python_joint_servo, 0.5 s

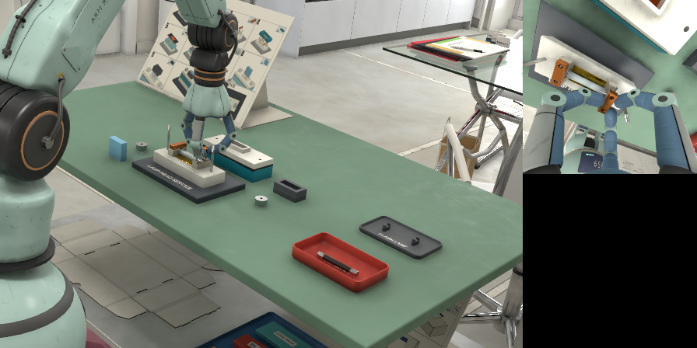R joints -18 28 99 -4 43 111, 466 157 49, 1 0 -100, -1 -100 0, 15, tips 0 -17 132, 12 8 131, -12 8 131. Torso joints 230. Base. Camera -503 -867 629, 68 61 -40, 70 -71 10
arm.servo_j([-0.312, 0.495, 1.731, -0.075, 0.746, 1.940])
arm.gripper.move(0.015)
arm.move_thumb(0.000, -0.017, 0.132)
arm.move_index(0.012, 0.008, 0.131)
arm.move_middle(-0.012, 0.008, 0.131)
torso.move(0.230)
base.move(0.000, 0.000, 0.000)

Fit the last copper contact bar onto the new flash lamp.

arm.servo_j([-0.314, 0.508, 1.732, -0.076, 0.732, 1.935])
arm.gripper.move(0.000)
arm.move_thumb(0.000, -0.014, 0.131)
arm.move_index(0.011, 0.007, 0.131)
arm.move_middle(-0.011, 0.007, 0.130)
